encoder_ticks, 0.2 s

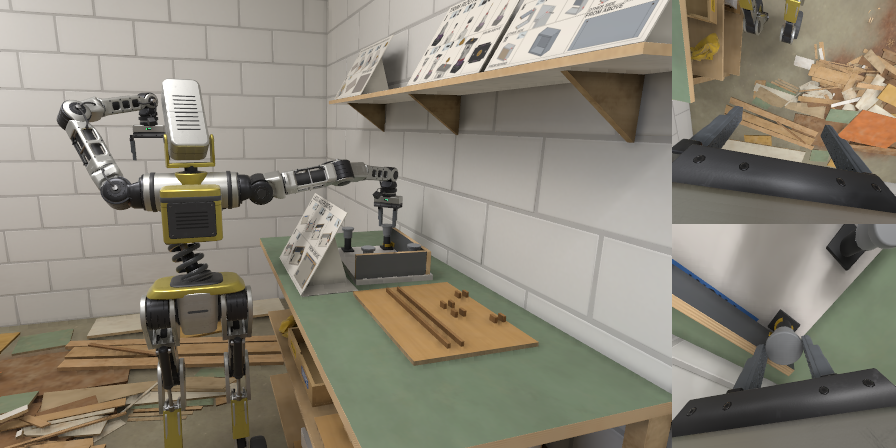R joints 11 101 -37 39 -62 83 167, 198 -766 968, 0 0 -100, 69 72 0, 49. L joints 154 29 -122 89 -37 99 -132, 374 153 1246, 0 0 -100, 0 100 0, 110. Torso joints 402. Base. Camera -1457 -51 1371, 94 -28 -22, -28 -96 1
2172,3201,1624,2496,1337,2992,3943,49,3805,2383,661,3060,1622,3178,544,110,402,0,0,2048

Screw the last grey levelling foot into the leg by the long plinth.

2169,3200,1623,2498,1333,2990,3946,44,3805,2382,662,3059,1622,3178,545,110,402,0,0,2048
